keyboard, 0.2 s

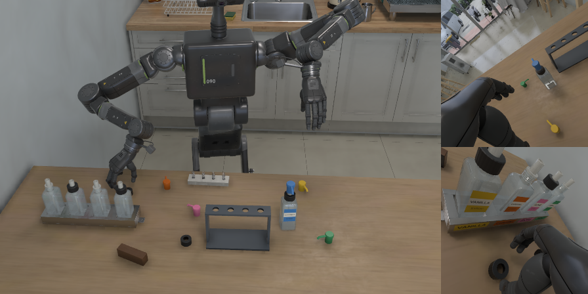R -387 1089 1323, -1 100 0, -80 0 -60, 56, tips 15 11 124, 24 82 125, 6 82 125, -10 40 66, -21 39 59. L 281 827 1346, 0 100 0, -7 0 100, 96, tips 15 12 123, 21 -106 124, 4 -106 125, -13 -107 122, -28 -104 102. Base. Camera 2014, -1 57 82, 100 2 0

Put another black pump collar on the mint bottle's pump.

R> d1 f1 x1
